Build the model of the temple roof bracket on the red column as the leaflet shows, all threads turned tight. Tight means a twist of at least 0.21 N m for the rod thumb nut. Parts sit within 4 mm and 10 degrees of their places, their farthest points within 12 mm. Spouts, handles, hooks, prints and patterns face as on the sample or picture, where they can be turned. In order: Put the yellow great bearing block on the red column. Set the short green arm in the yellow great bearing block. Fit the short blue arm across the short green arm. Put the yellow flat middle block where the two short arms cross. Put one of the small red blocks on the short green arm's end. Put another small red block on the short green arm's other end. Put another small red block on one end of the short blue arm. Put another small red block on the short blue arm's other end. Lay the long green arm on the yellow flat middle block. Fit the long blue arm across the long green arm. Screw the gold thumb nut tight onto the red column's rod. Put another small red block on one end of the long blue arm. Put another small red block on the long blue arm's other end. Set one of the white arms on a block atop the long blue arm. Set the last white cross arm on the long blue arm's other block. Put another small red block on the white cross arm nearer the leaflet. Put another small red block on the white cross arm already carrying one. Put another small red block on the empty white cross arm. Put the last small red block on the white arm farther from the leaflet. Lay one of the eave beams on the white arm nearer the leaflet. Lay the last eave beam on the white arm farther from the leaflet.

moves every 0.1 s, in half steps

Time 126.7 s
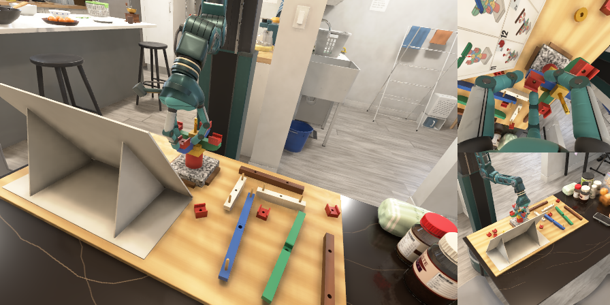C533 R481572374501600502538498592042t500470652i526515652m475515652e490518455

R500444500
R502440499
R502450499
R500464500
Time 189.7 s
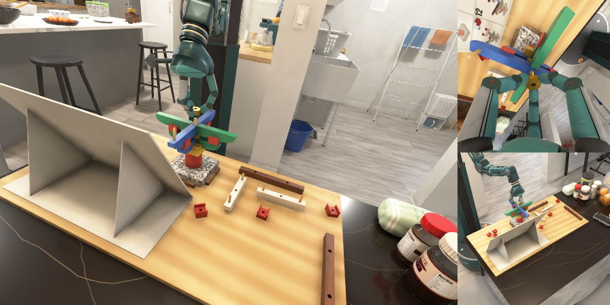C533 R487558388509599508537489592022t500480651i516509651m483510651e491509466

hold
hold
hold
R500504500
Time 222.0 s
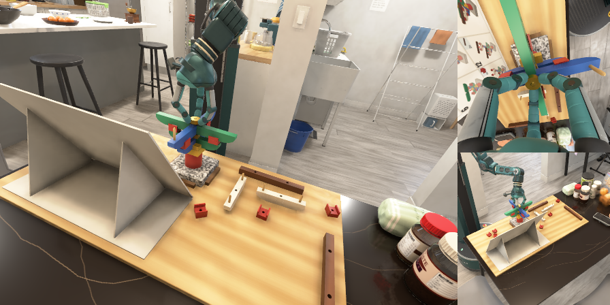C533 R487565389500600500595500530021t500480651i516509651m483510651e497507461

R500500498500620500500m513492493
R500500498500620500500t500511495
R498500500500620502500
R498498500502612502500
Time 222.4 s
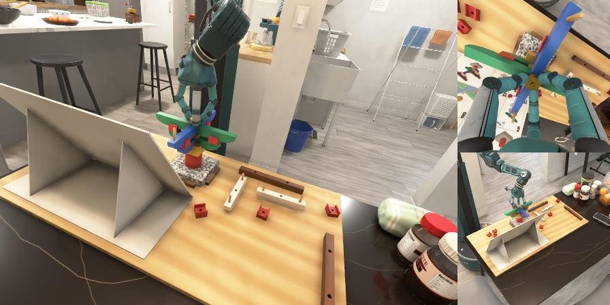C533 R487565388500600500586500450021t500480651i515509651m483510651e498495446

R498498502502574502500t500509496i490494495m510493495
Rt500510496i489493494m511492494
Rt500511495i488492493m512492493
R498498502500500498500m512492493
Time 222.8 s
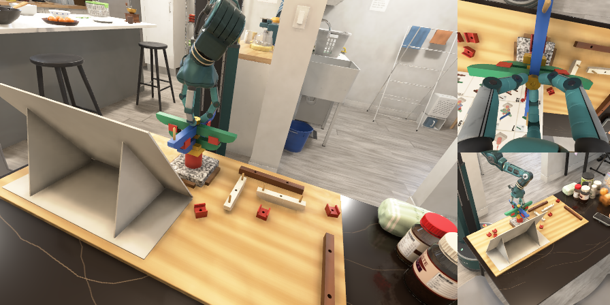C533 R487565388499600501573501432021t500480651i516509651m483510651e497487439

Rm512492493
hold
Rt500508496i491494495m509494495
Rt500503499i497498499m503498499
R498500502500492500500t500499500i501500500m499500500
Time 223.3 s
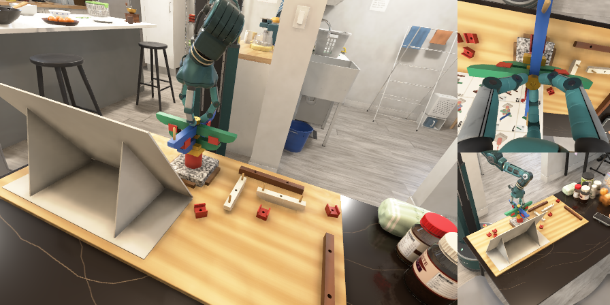C533 R487565388500600501573501431022t500480651i516509651m483510651e497487439

R498502500500452500500t500499500
R498506500498408498500
R500504502498384498500
R500502502498380500500
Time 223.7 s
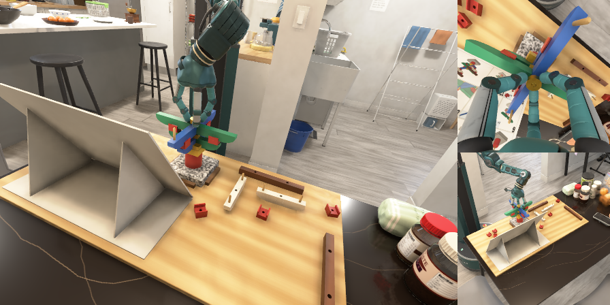C533 R487566388501600500597499476025t500479652i518510651m482510651e498498449

R500500502500380500500
R500502502500380500500
R500500500498380500500
R500500500498380500500
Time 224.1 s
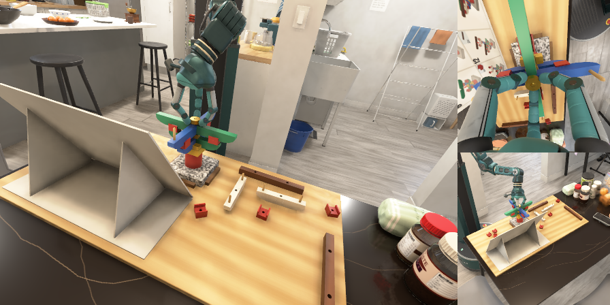C533 R487566388500600501582499557025t500478652i517510651m482511651e497508464

R498500500498384500500
R498500500498392498500
R500500498498426498500t500501499
R500500498
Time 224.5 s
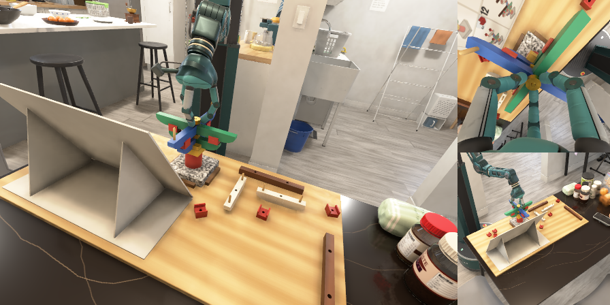C533 R487565388500600500525500597025t500478652i517510651m482510651e493512471

hold
hold
R500500502500500502500t500497501i502501501m498501501
Rt500506498i491495496m509495496
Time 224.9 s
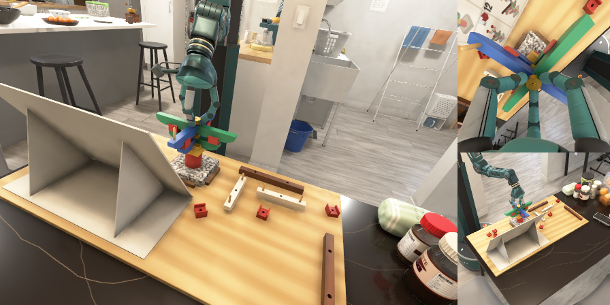C533 R487565388500600500523500597026t500478651i518510651m482511651e493512471

R500502502t500515494i481489489m519489489
Rt500515493i481489489m520489489
Rt500513494i483490490m517490490
hold
Rm516491491
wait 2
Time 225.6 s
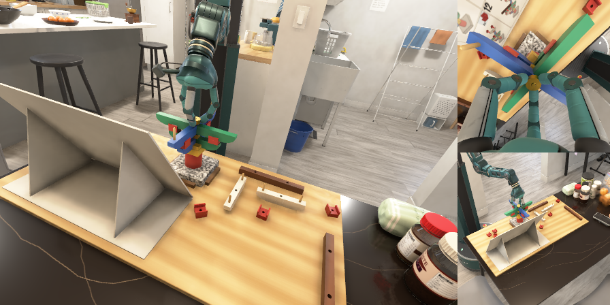C533 R487566388499600500523500597021t500480651i516509651m484509650e493512472

R500500502502544500500
R500500502502588500500
R500500502500610500500t500514494i482490490m518490490
R500500502498606502500t500516492i479488487m520488488
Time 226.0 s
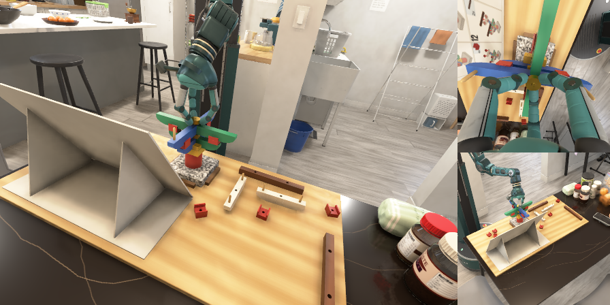C533 R487566388500600500572499570021t500480651i516509650m484509651e495510468

R500500500498570502500t500518491i477487485m523487486
Rt500519490i476486484m524486484
Rt500513494i482490490m518490490
Rt500514493i481489489m519489489
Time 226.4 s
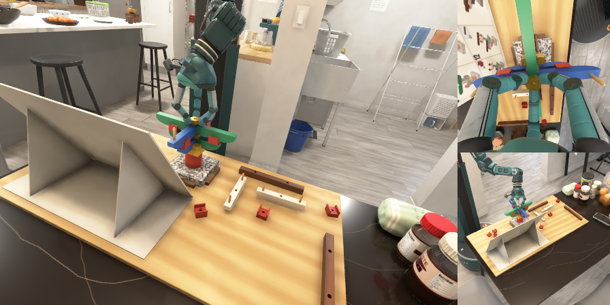C533 R487566388500600500585500553021t500480651i516509651m484509651e497508464

R498500502502506500500t500518491i477487485m523487486
R500500502502538500500t500519490i476486484m524486484
R500500502500570500500
R500500500500588500500
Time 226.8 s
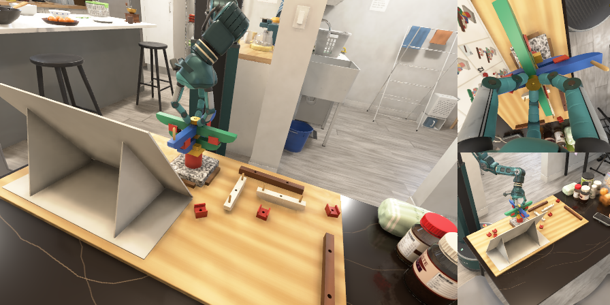C533 R487566388500600500597500524021t500480651i515509650m484509651e498506460

R500500502500594500500
R500500502500594500500t500513494i482490490m518490490
R500500500500594502500t500512494i484491491m517491491
R500500500502594500500t500515493i481489489m519489489
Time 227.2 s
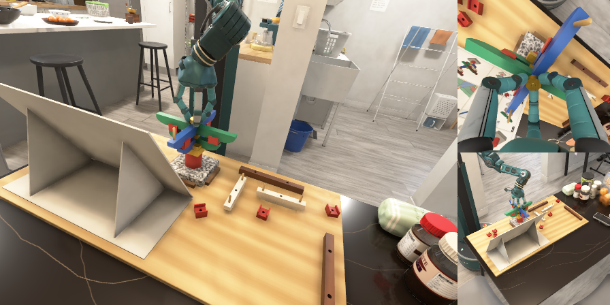C533 R487566388500600500591500459021t500480651i515509651m484509651e498496447

R498498502500588500500t500512495i484491491m517491491
R498498502500556500500
Rt500515492i481489488m520489488
R498500502500504500500t500517491i478488486m523487485
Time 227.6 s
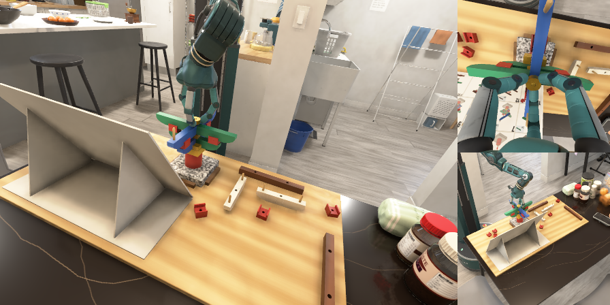C533 R487566388500600500573500432021t500480651i515509651m484509651e497488439

Rt500519490i476486484m525486483
hold
Rt500514493i481489489m520489489
Rt500505498i493496497m507496497
R500500502500492500500t500499500i501500500m499500500
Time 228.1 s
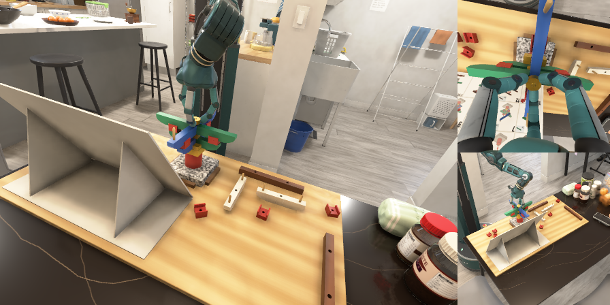C533 R487566388500600500573500432022t500480651i516509651m483510651e497488439

R500500500500454500500
R500500500500410500500
R500500500500386500500
R500500502500382500500
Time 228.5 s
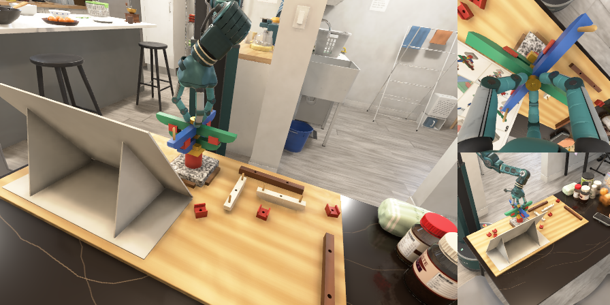C533 R487566388500600501599500486025t500479651i517510651m482511651e498498449

R500500502500380500500i498499499
R500500500500380500500m502499499
R500500500500380500500t500502499
R498500500498382498500
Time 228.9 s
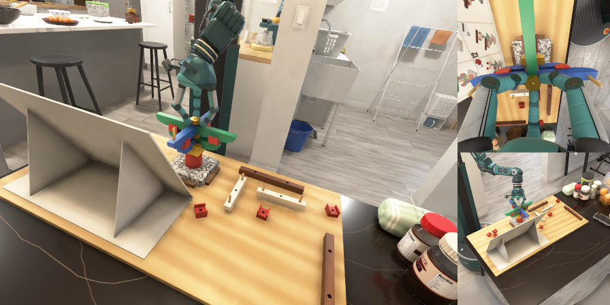C533 R487566389500600501576499565024t500479651i517510651m482510651e497508464

R500500500498384498500m502499500
R500500500500390500500t500503499
R498500500498426500500
R498500498498468500500i498499499
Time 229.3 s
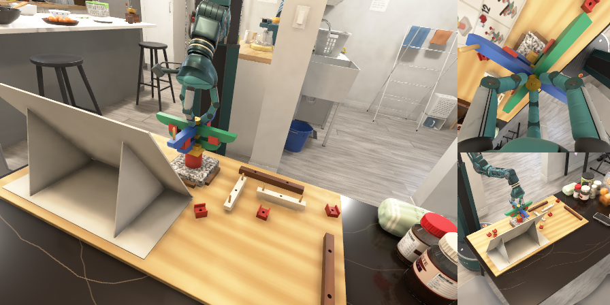C533 R487566388500600500524500597024t500479651i517510651m483510652e493512471

R500500500m502499499
Ri497498499
Rt500500501i499499500
Rt500505498i491495496m509495496
R502500500502500498500t500511495i484491491m516491491
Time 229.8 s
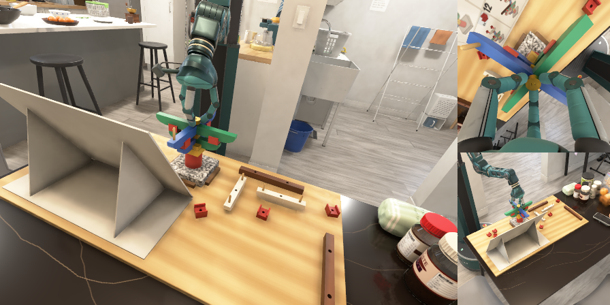C533 R487566389499600500523500597022t500480651i517510651m484510651e493512472

Rt500514494i482490490m518489490
Rt500513494
Rt500515493i480488489m519489489
Rt500517491i478487486m522487486
Rt500519490i476486484m524486484
Ri476486484
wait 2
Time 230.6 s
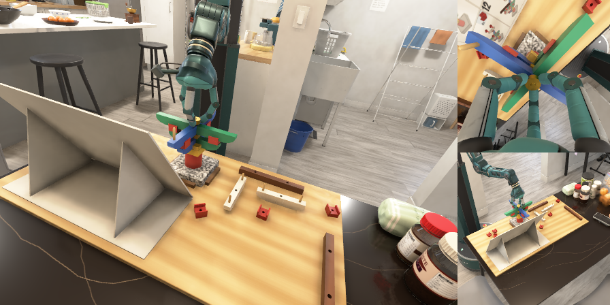C533 R487566389500600501523499597020t500480651i516509651m485509651e493512471

R502498500500542500500
R502500500500586500500
R502500498500610502500
R500498498500606502500
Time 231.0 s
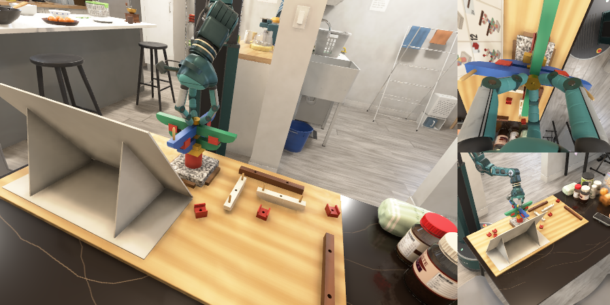C533 R487566389501600501571499570020t500480651i515509650m485509650e495510468

R500498498500570502500
R498498498500532502500
R498498500500508500500t500520489i477485484m522486485
Ri477485484m522486485
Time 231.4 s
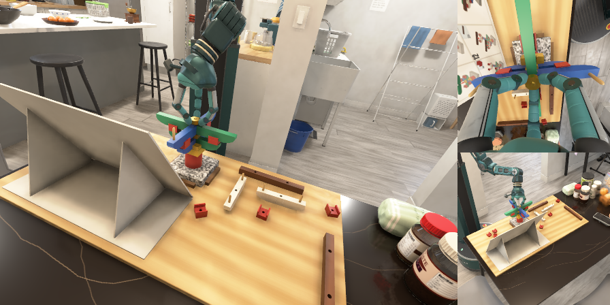C533 R487566388500600500585500553020t500480651i515509650m485508650e497508463

Ri478485484m522486485
R498498498500506500500i478485484m522486485
R498498500500538500500i478485484m522486485
R498498500500572500500i478485484m522486485
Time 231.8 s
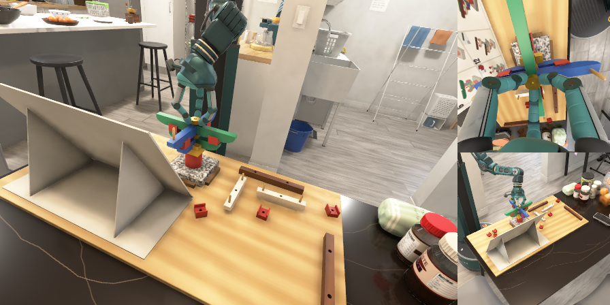C533 R487566388501600500592500539020t500480651i515509650m485509650e497507462

R498498500502590500500i478485485m522486485
R498498500502594500500i479485485m522486485
R496498501500596502500i480485486m522486486
R498500502502596500500t500521489i477484484m521486486
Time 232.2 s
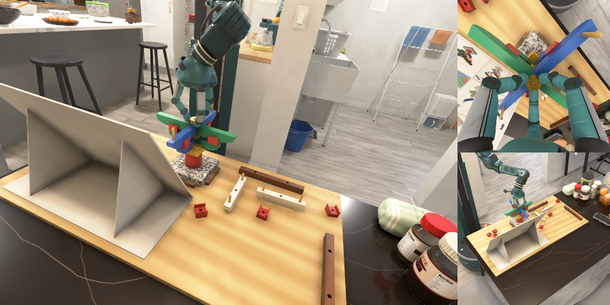C533 R487566388500600500597500476020t500482650i516509650m484509651e498499451

R502500502500596500500t500519490i477483484m523485485
R502500498500590500500t500517491i478484484m525483483
R498500500502560502500t500519490i479485485m525484483
Ri480485486m523484484
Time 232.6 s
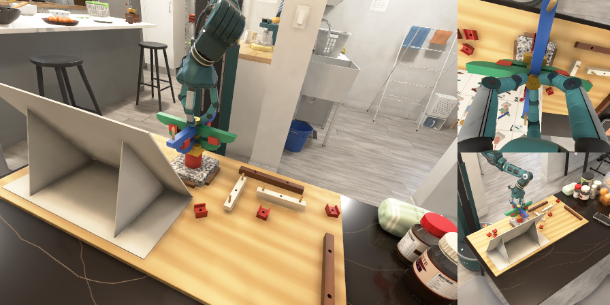C533 R487566388499600500574501433020t500481650i516509650m485509651e497488439

Ri478484484m523484484
R503500504500502498500i477483484m522485485
R503500504i476483483m522485484
Ri476483484m522485484
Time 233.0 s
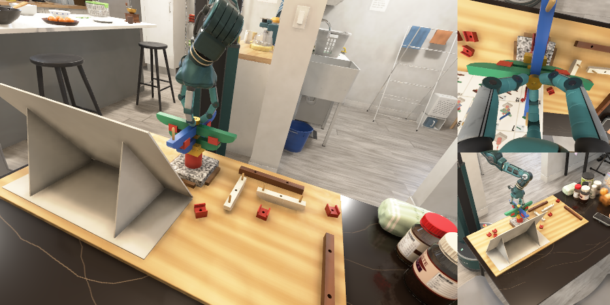C533 R487566388500600500573500432020t500481650i516509651m485509651e497487439

Ri476483484m522485484
Rt500514493i482487489m517488489
Rt500505498i493495497m506496497
Rt500499500i501500500m499500500
Rt500499500
Rt500498500i501501500m499500500
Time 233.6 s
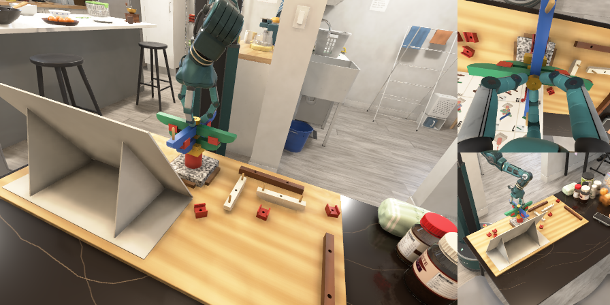C533 R487565388500600500573500432025t500479651i518510651m482510652e497487439

Rt500498500i502501500m499500500
hold
Rm500500499
Rt500501500
hold
Rm501499499
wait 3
Rm502499500
R502498498
hold
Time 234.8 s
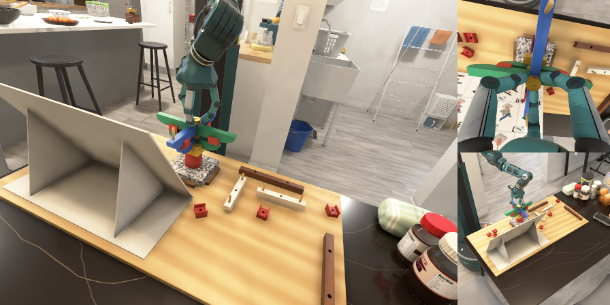C533 R487566388500600500573500432027t500478651i520511651m481511651e497487439

Rm502499499
Rt500501499
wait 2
R500488500t500502499
R500478500
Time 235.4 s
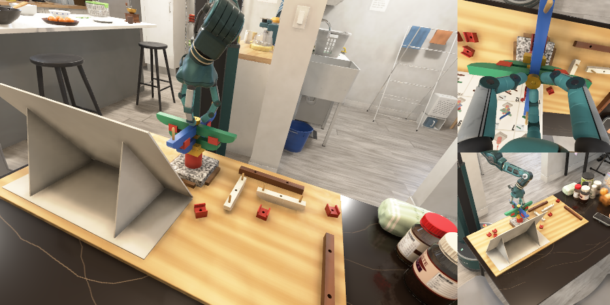C533 R487564388500600500573500432027t500478650i520511651m482510651e497487439

R502480500
Rt500500501m498501500
Rt500497502i502501501m496502502
Rt500496502m495503502
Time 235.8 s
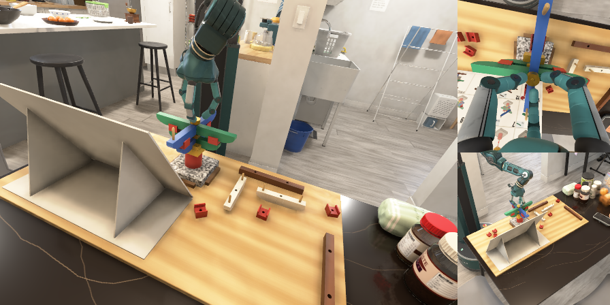C533 R487562388500600500573500432029t500478651i520512652m480511652e497488440

R500498498t500494501i504502501m495503501
R498486488494498499500t500493501i505503501m494503501
R498472478490494500500m496502500
R497468472488492500500i503502500
